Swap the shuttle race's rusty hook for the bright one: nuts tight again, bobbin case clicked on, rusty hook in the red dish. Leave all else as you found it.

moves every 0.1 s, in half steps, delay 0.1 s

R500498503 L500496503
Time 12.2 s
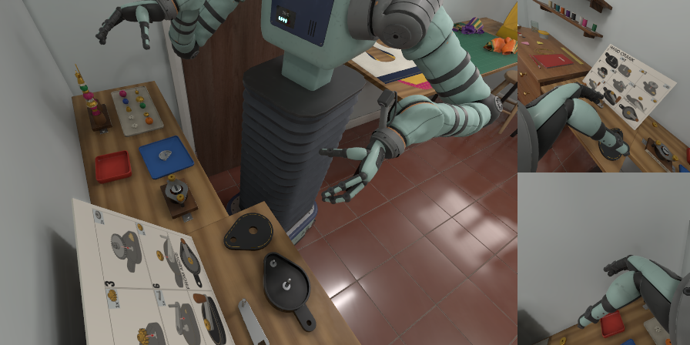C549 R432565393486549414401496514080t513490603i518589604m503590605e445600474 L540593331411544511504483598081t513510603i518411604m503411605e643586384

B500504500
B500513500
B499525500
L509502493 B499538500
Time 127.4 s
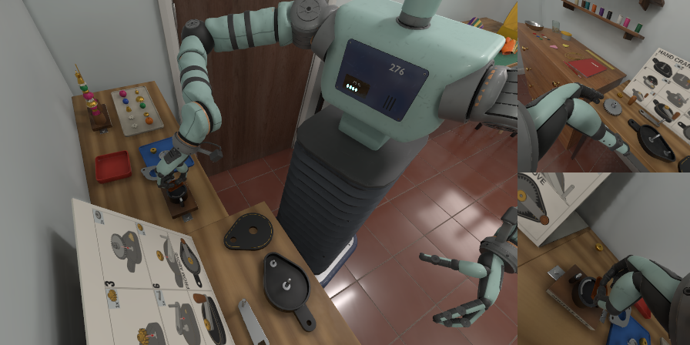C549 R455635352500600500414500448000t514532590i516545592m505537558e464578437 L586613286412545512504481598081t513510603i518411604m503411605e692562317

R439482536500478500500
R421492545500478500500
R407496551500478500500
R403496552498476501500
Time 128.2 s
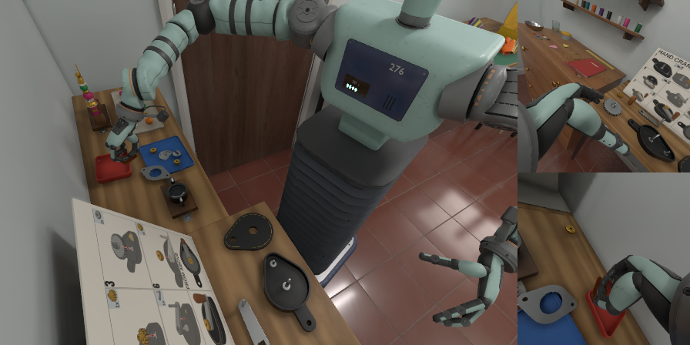C549 R419633371501600500437501423000t514532590i516545592m505537557e464569453 L586613286412545512504481598081t513510603i518411604m503411605e692562317

R418500545500476503500m500500498
R438512534501478502500t501504498
R460524524501482502500
R478524515500486503500
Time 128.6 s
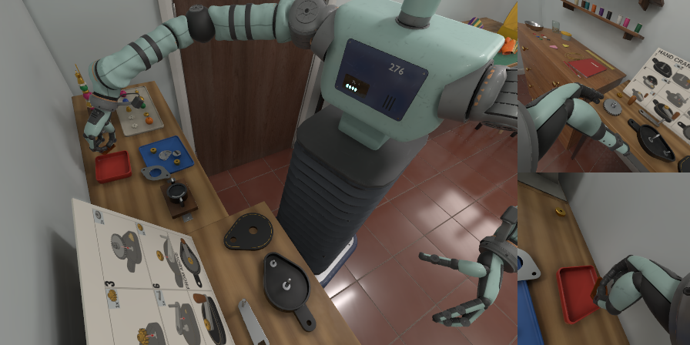C549 R402636380501600500452501412000t515532591i516545592m505537555e464575448 L585613286412545512504481598081t513510603i518411604m503411605e692562317

R493516508500490503500
R501506502
R503500500t501502499i501497498
Rm500500501
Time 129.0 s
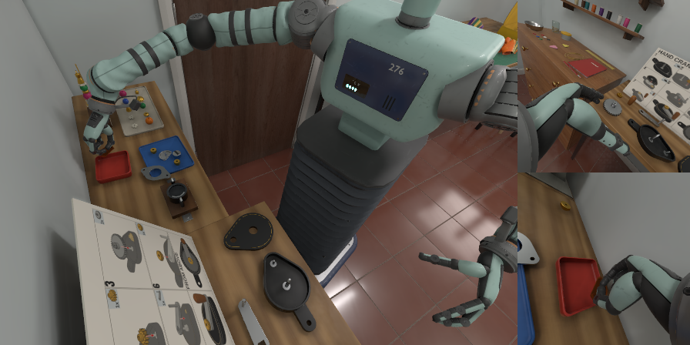C549 R401638381500600500456500410000t515532591i516545592m505537555e464578447 L586613286412545512504482598081t513510603i518411604m503411605e692562317

hold
Rt500502499m500500502
hold
hold
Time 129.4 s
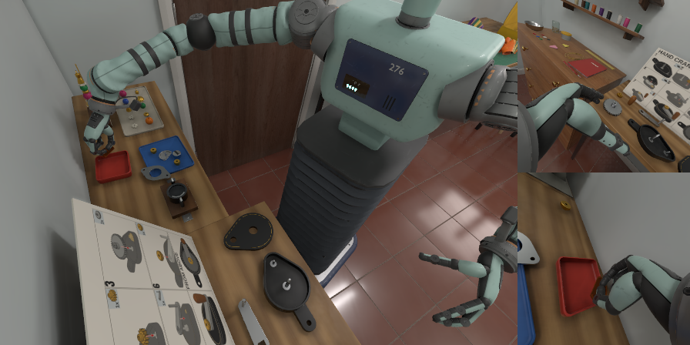C549 R401638381500600500456500410000t515532591i516545592m505537556e464578447 L586613286412545512504481598081t513510603i518411604m503411605e692562317

R506496495
R511498488
R515506480
R518518475
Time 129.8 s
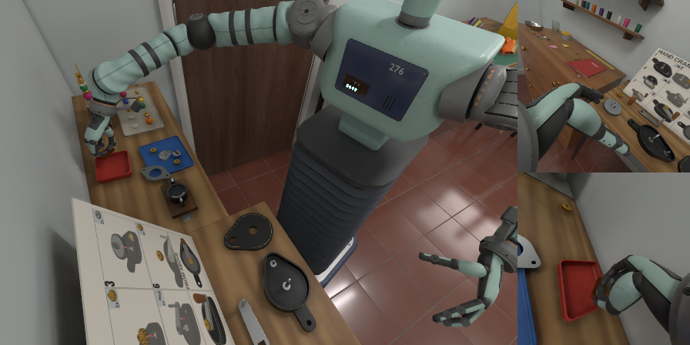C549 R402639378500600500456500410000t515532591i516545592m505537557e464578446 L586613286412545512504481598081t513510603i518411604m503411605e692562317

R516530482
R508534494
R503528500
R500520503
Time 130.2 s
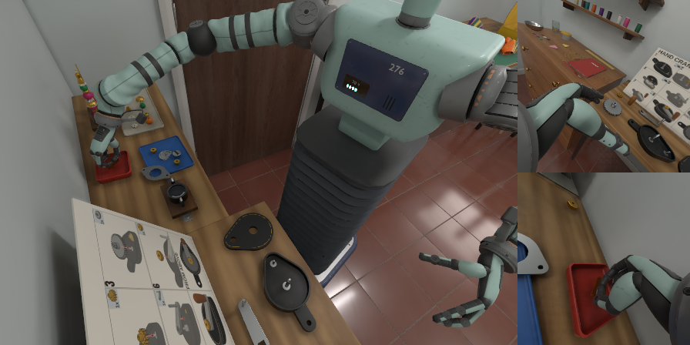C549 R404646375500600500456500410000t515532591i516545592m505537557e465581444 L586613286412545512504481598081t513510603i518411604m503411605e692562317

R501512502
R501504502i500498499
Rt500501500i500499500
Rt500499500i500501500
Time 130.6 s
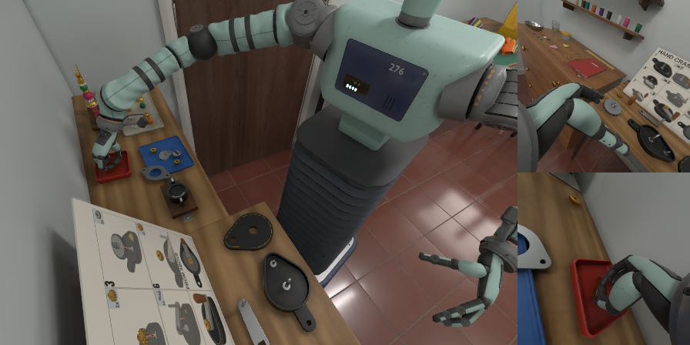C549 R404649376500600500456500410000t515532591i516545592m505537557e465584443 L586613286412545512504481598081t513510603i518411604m503411605e692562317

Ri500501500
Rt500498500i500502500
Rt500497500i500503500
Rt500495500i500505500
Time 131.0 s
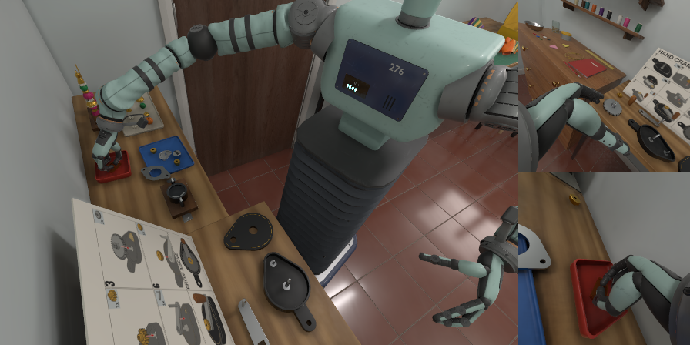C549 R404649376500600500456500410000t515530591i516547592m505537557e465584443 L586613286412545512504481598081t513510603i518411604m503411605e692562317

Rt500496500i499505500m500500503
Rm500500504
Rm500500504
R503490500m500500503
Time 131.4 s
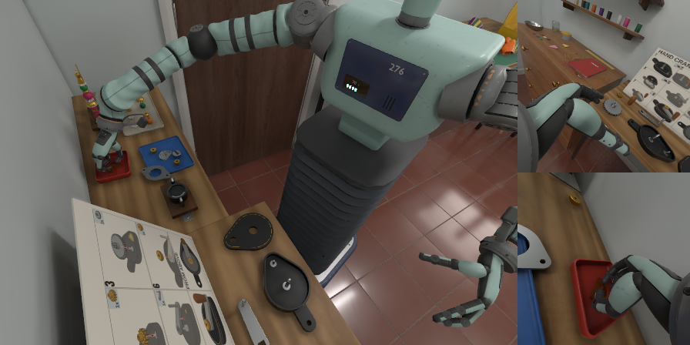C549 R404649376500600500456500410006t515526591i515552592m505537560e465584443 L586613286412545512504481598081t513510603i518411604m503411605e692562317

R503482500
R507476505500496500500e496480511
R519474511500492500500m500500501
R533480519500488500500
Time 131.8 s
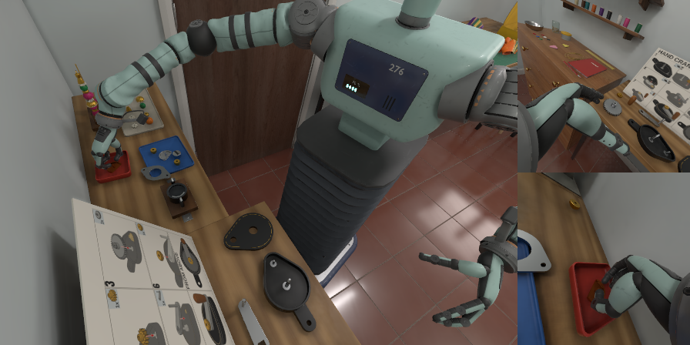C549 R406645376500600500458500409006t515526591i515553592m505537562e465580446 L586613286412545512504481598081t513510603i518411604m503411605e692562317

R550490527499486498500
R563494534499484498500
R572496540500482500500
R575496540502480499500
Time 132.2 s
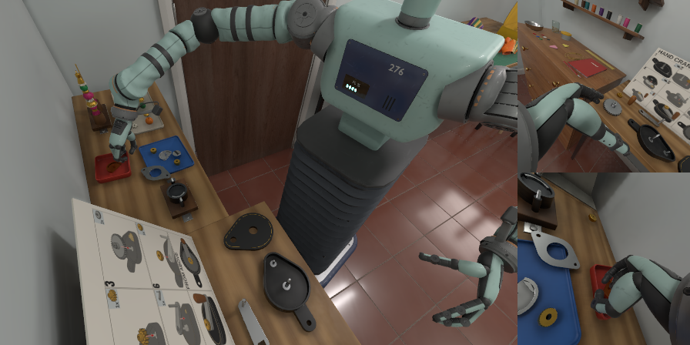C549 R419644383499600500469500405006t515526591i515553592m505537562e467575460 L586613286412545512504482598081t513510603i518411604m503411605e692562317

R571498538500480497500
R562498533499482498500
R550498527499486498500
R536498520500488497500
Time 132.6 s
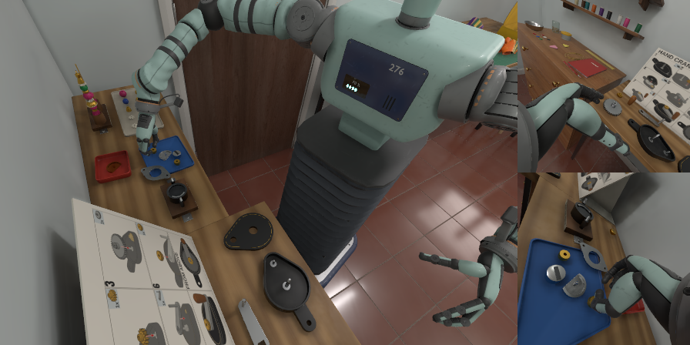C549 R432644391499600500482500402006t515526591i515553592m505537562e471571470 L586613286412545512504481598081t513510603i518411604m503411605e692562317

R522498511502492499500
R511496507500496500500
hold
hold
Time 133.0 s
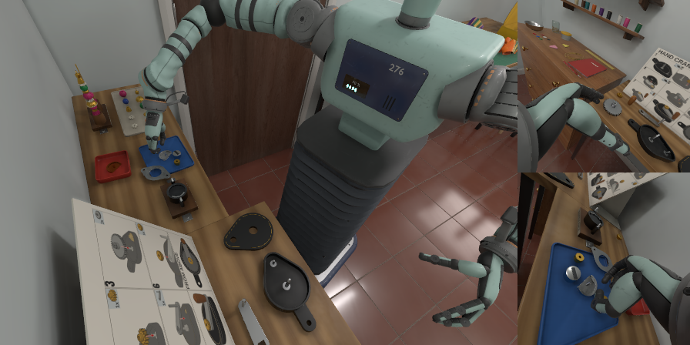C549 R435644392500600500486500401006t515526591i515553592m505537562e471570472 L586613286412545512504481598081t513510603i518411604m503411605e691562317

hold
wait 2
R513504494500498500500
R525510490500496500500
R519516492
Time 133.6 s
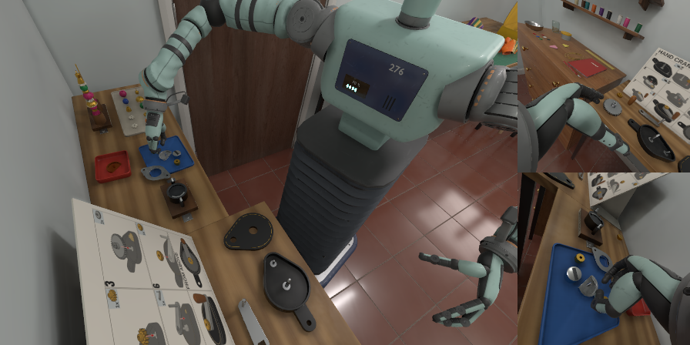C549 R436644392500600500486500401006t515526591i515553592m505537562e471571471 L586613286412545512504481598081t513510603i518411604m503411605e692562317

R509520498
R501516502
R501508502
R501502502
